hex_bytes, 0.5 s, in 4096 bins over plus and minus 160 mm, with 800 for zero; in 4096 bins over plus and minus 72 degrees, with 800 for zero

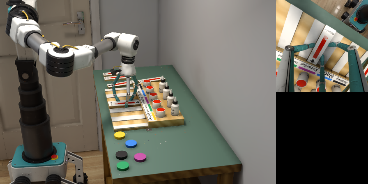R -66 815 1605, -8 100 -1, -16 -1 99, 48, tips 0 -33 199, 28 14 199, -22 14 198. Base. Camera 842, 0 43 90, 100 1 0

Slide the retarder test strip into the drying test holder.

824801805800800800B6580D74482682F85B80E7B9894818800800800
